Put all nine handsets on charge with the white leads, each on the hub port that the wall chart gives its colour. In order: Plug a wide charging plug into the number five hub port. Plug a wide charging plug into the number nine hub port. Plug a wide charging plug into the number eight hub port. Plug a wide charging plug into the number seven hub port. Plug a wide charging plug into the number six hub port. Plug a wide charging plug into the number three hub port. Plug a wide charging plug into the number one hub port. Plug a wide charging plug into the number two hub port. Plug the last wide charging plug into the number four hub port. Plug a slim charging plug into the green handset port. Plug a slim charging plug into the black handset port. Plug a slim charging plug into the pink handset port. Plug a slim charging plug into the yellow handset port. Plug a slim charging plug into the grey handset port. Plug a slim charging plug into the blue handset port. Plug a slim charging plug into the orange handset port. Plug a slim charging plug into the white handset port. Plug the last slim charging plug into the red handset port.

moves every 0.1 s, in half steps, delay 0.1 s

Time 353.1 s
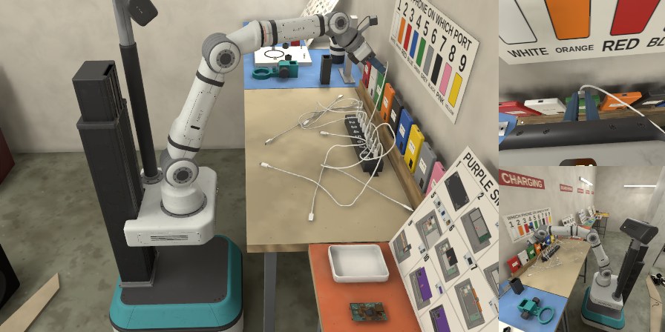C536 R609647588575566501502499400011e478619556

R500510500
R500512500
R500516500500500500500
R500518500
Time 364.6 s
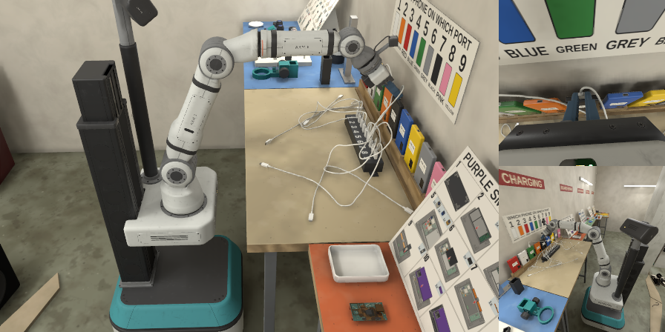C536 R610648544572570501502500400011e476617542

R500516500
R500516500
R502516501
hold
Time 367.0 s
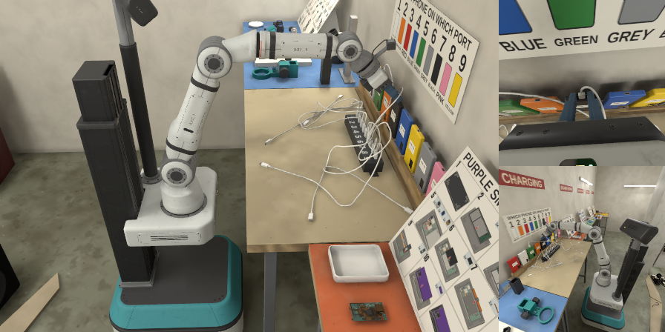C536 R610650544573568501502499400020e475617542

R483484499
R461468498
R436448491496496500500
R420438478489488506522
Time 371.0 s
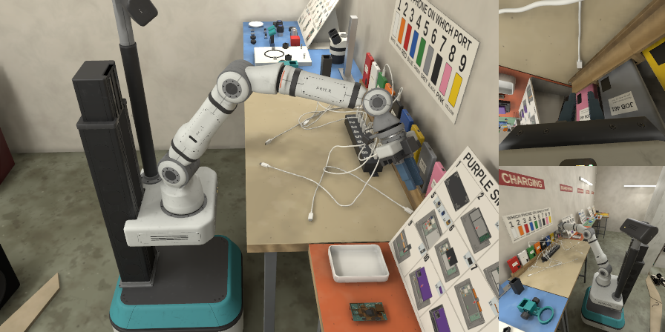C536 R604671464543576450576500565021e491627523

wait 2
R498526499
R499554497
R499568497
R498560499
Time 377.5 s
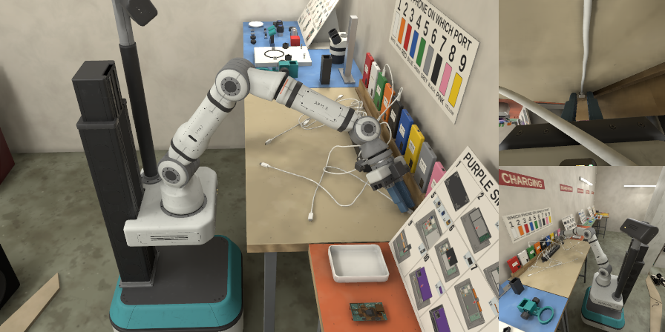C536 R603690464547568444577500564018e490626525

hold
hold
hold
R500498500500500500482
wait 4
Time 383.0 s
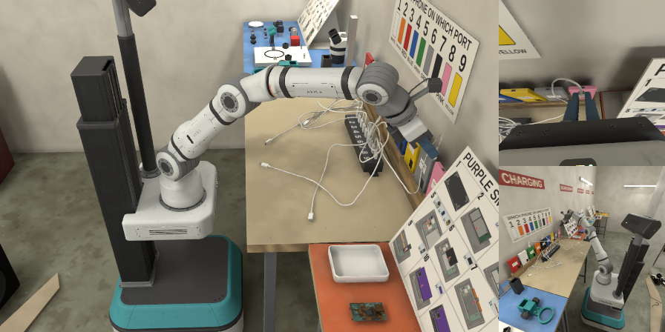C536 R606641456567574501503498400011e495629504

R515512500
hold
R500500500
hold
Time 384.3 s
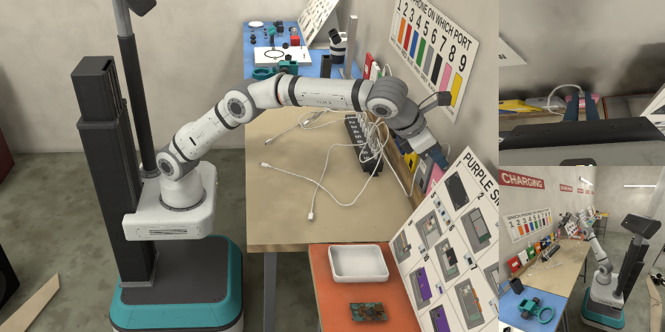C536 R611647455569573501502500400011e497631503

R500516500
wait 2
R503514499
hold
R503516499
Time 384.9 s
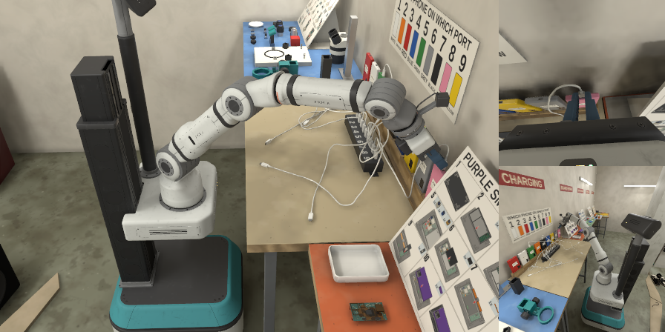C536 R611647456569572501502500400011e496630504

R503522499
R502526501
R500530500
R503528499
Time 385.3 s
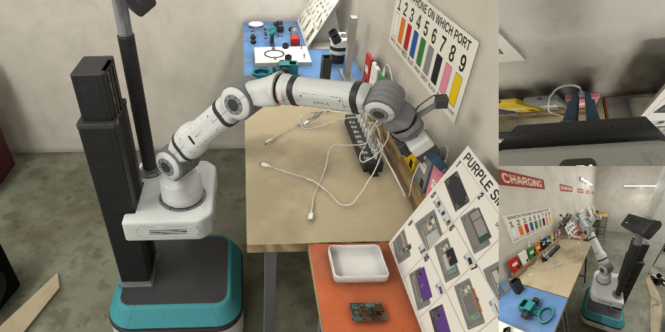C536 R611648456570571501501500400011e495629504

R503532499
R503502499500500500500
R503502499502500505500
hold
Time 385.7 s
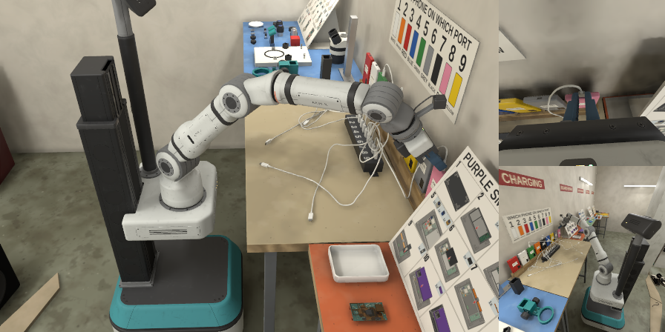C536 R611648455571571501501500400011e494628505

hold
hold
hold
R501504498499500502510
R500504500498500504509
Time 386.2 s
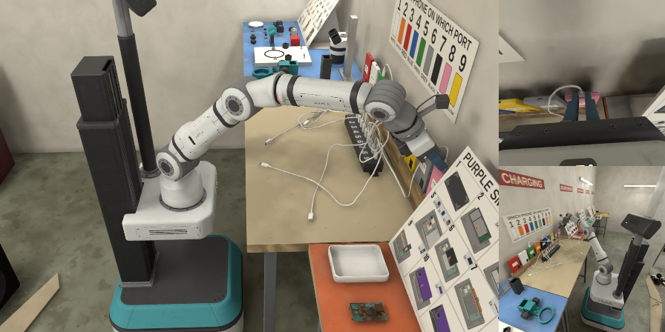C536 R611648456569572501502500400011e496630504

hold
hold
R498498499
R485484500
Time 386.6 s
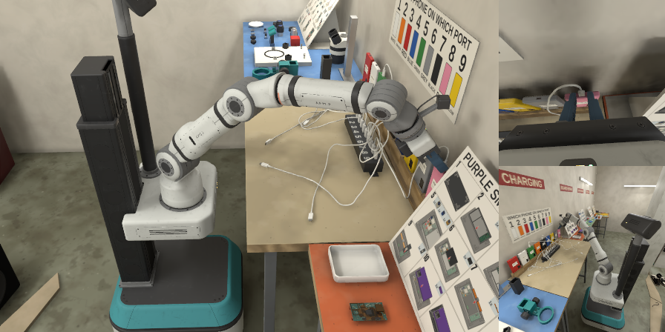C536 R611649456568573501501499400020e496630504

R467466501
R437448505502500505500
R412442511501502513522
R395442524501504527500
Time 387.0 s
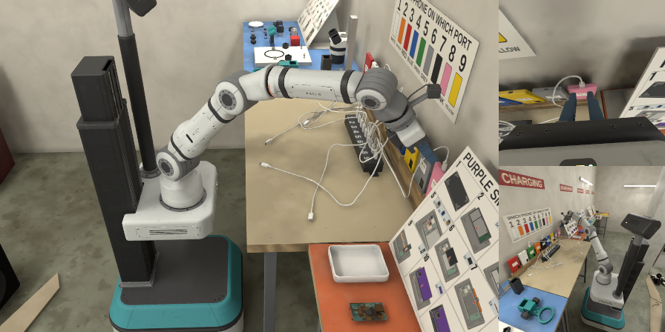C536 R602641456566575501501500400020e491626505

R389450538501506542500
R389466547502510554500
R392476557503514556500
R394484567504516554500
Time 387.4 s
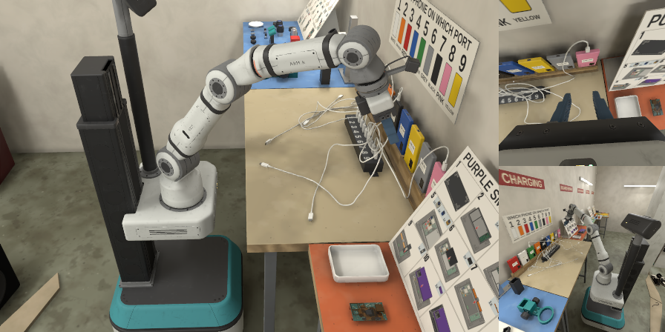C536 R578632464540591498496500400042e486620510

R392492575506518551500
R390500580505518542500
R392506581505518533500
R395512583507518529500
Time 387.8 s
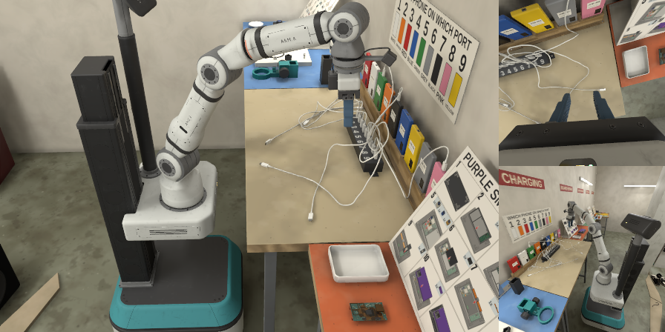C536 R555631479509600498483500402042e479614519

R399522584508516527500
R402532583508516526500
R403542581510518526500
R411558577512518532500
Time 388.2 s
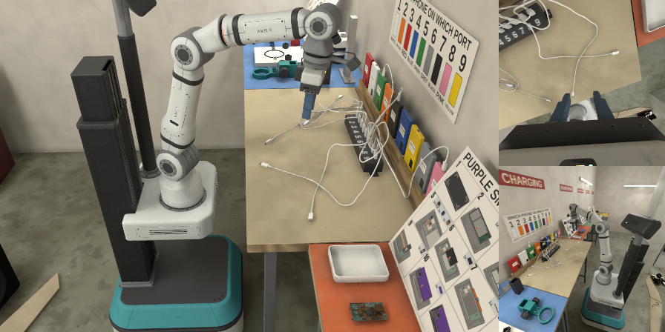C536 R534636497490599503470500405042e461606531

R418572571515518540500
R432586560519516546500
R446596548524514550500
R460606537526512551500
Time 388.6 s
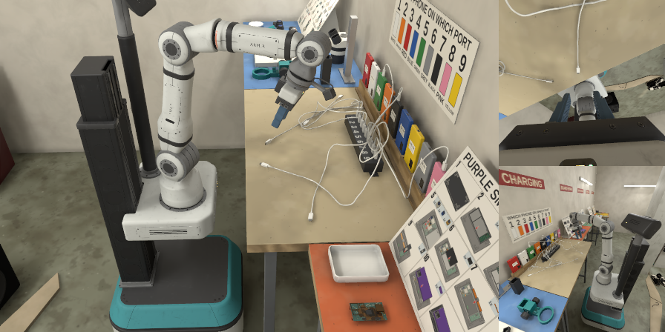C536 R517653510464592517459500409042e453604536

R467610529525510548500
R476608520519508535500
R484600512514504524500
R490580507508502512500
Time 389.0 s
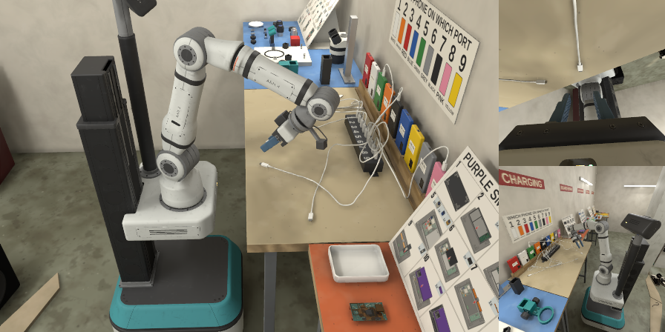C536 R511676516440573533452501412042e463607532

R497560503
R497532501
R499512502
R500502500
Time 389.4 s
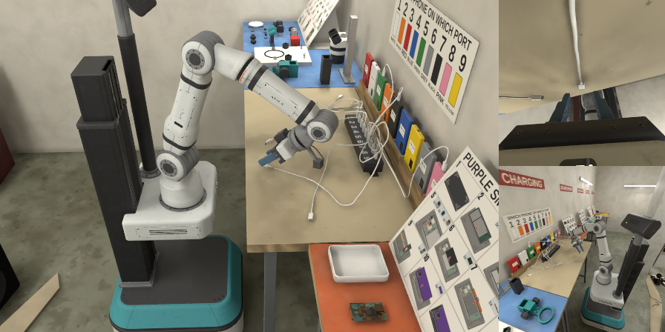C536 R510687517437570535452501412042e468608529

hold
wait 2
R500502500500500500477
R498506499498500499500
R497510501496502498500
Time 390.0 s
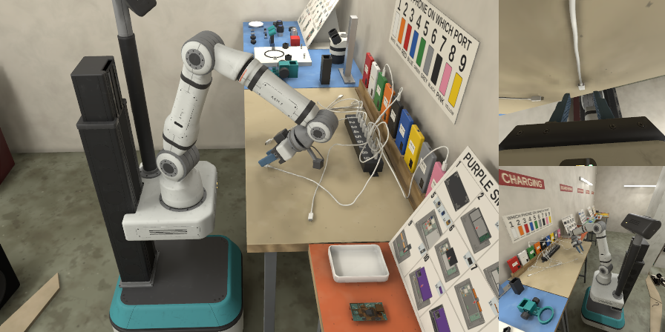C536 R510687516437570535452501412042e468608529

R497510501
R500512500500500500500
R501512498
R500512500
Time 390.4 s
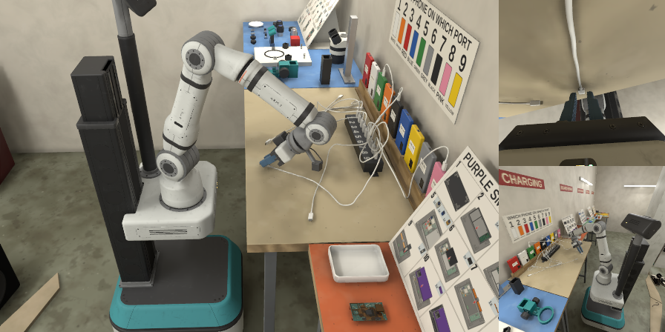C536 R509689516438570534451500413019e468608529

R500510500
R500512500
R500500500
hold
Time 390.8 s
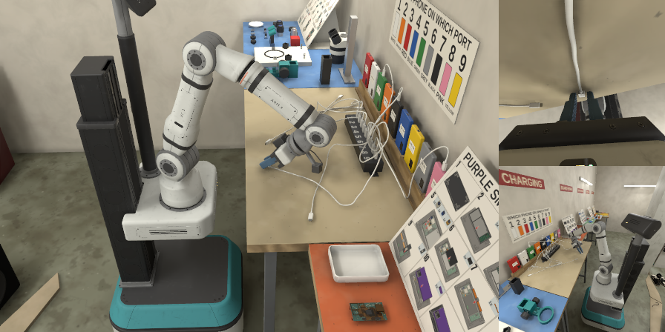C536 R509691516438570535451500413019e469609529

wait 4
R500500500500500500481
hold
hold
hold
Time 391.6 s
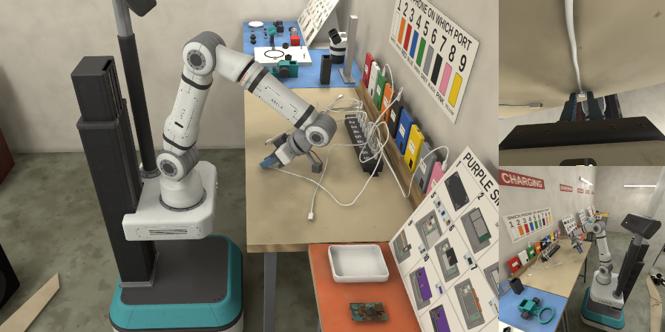C536 R509691516438570535451500413018e469609529

hold
hold
R500498500
R500486500
R500474500
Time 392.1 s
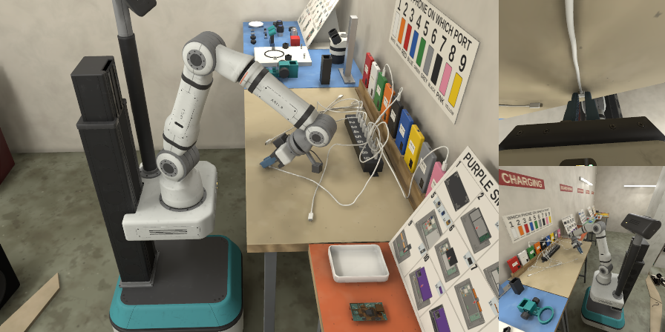C536 R509691516438570534451500413011e469609529

R500478500
R500492500
hold
hold
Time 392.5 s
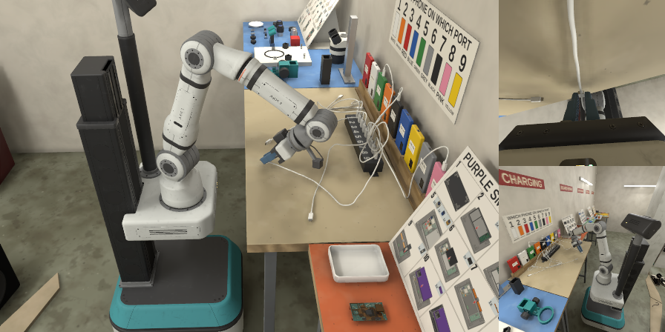C536 R509687516438570534451500413011e468608529

R504476502
R511450500499500497500
R522424499493498490500
R536406498490494483500
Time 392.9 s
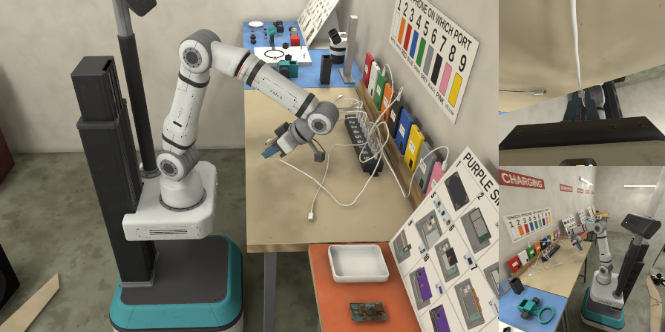C536 R511680517439572534451500413011e466608530

R548402495484490471500
R558408493478488460500
R566420490477488453500
R568434489477486448500
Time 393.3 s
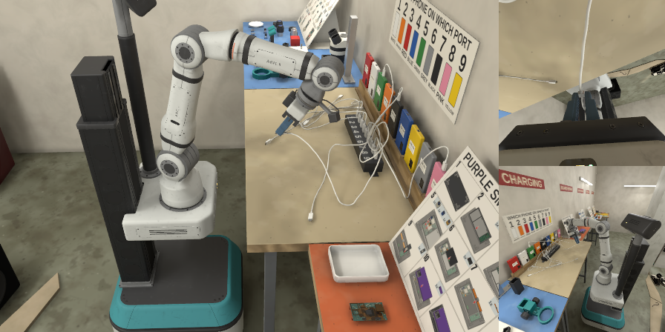C536 R524658515460590517459499409011e459605535

R573446484480484447500
R575452483480484447500
R583460480482484448500
R590464481482482446500
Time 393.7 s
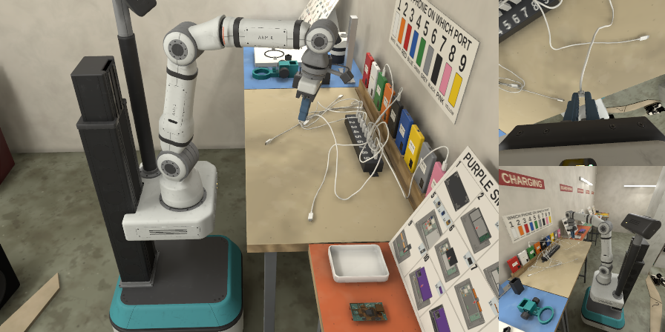C536 R540647512496600501470500405011e455604537

R597472478485480445500
R601476475488480444500
R609482472489480445500
R615488472489480445500
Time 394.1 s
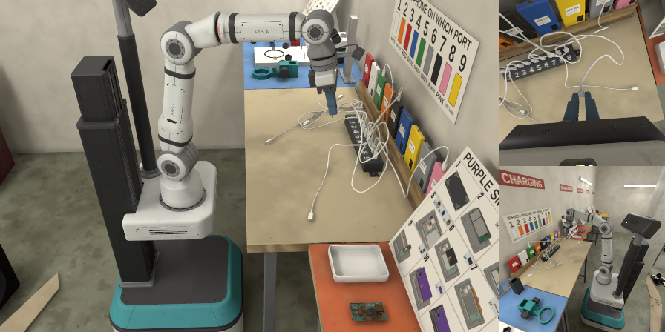C536 R558642508531595495482500402011e453604538

R622492471493480447500
R627494471495480452500
R629500472497482462500
R626506477500486471500
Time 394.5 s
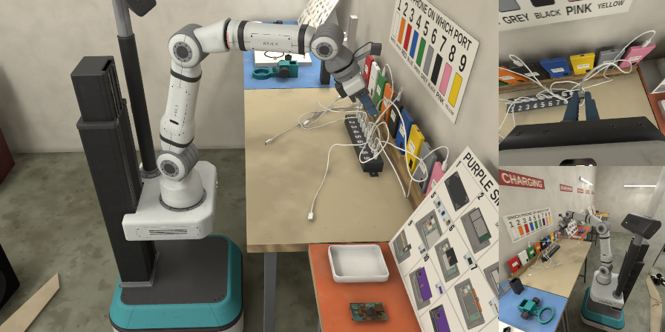C536 R584639502562578498497500400011e459605535

R613512482501492483500
R596520490500498491500
R568526495
R543528497
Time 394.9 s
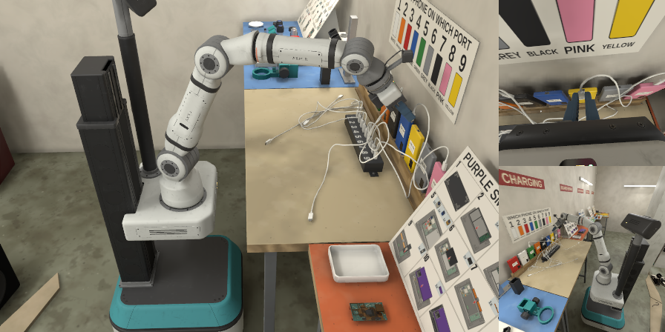C536 R607642500570571501501500400011e477611529

R520518500
R506508501
hold
hold
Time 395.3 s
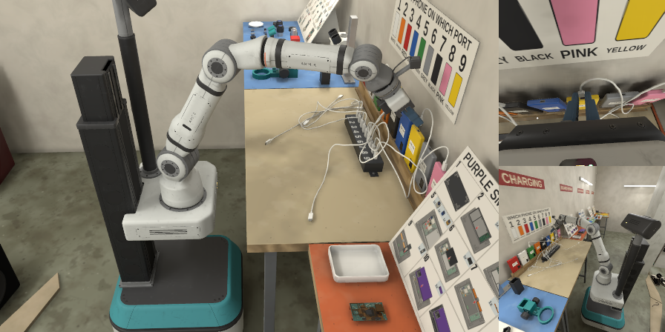C536 R611645500571571501501500400011e481614528

hold
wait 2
R500506500
R502510501
R502512501
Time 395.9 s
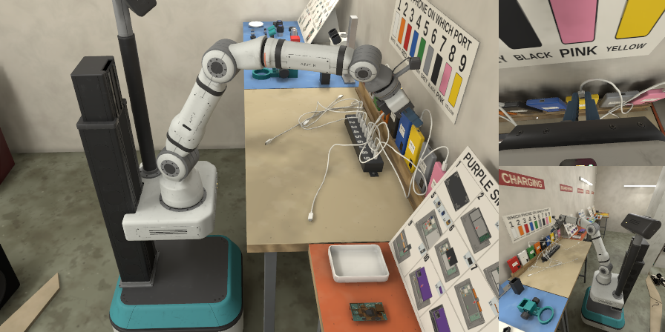C536 R611646499571571501501500400011e481614528

R500510500
R498510499
R500510500
R500512500
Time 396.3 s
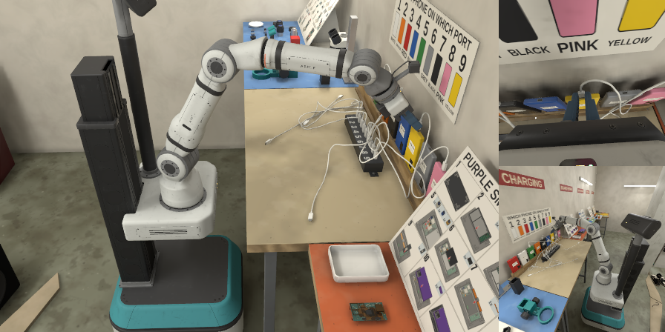C536 R611648499571571501501500400011e481614528

R500516500
R500516500
hold
hold
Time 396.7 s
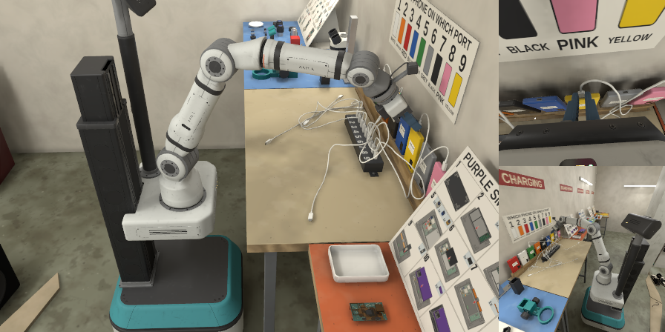C536 R611649500572570500501500400011e481613528

hold
R502518501
R502522501
R502526501
R502530501
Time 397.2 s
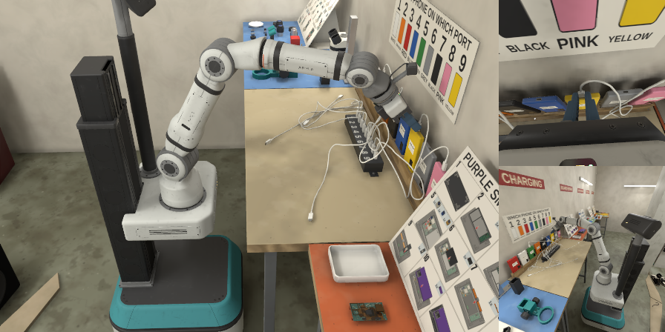C536 R610649500572569500501499400011e480613528

R503528499
R503534499
R503502499500500500500
R503502499
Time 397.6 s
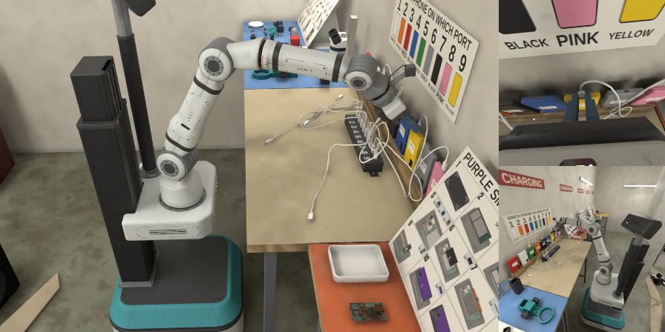C536 R610650500573568500501499400011e480613528

hold
hold
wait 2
R500502500499500502510
R500502500500500500509
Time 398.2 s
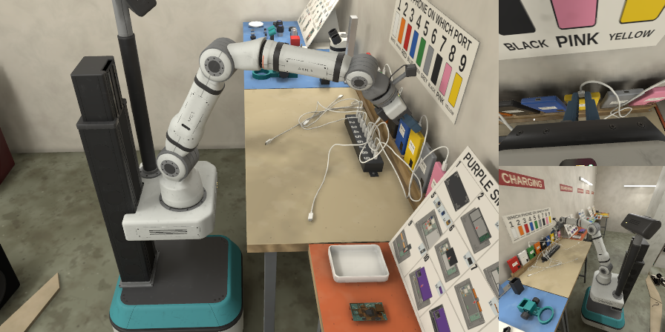C536 R611650500573568500501499400011e480613528

R500502500500500500500
hold
R500498500
R489490500
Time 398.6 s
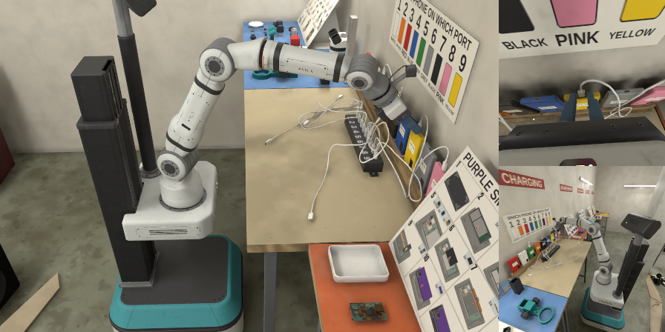C536 R611650499573569500501499400020e480613528

R471476500
R444456497499498502500
R422444494496496505522
R404442486489490515500
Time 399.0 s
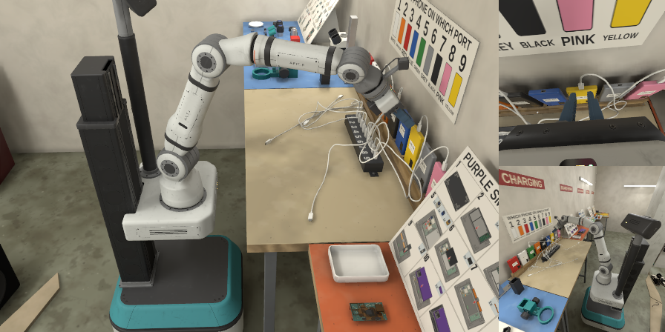C536 R600642499572570500502498400020e471609530

R394448477480482526500
R397462465474476534500
R406476460471472540500
R417486455471470542500
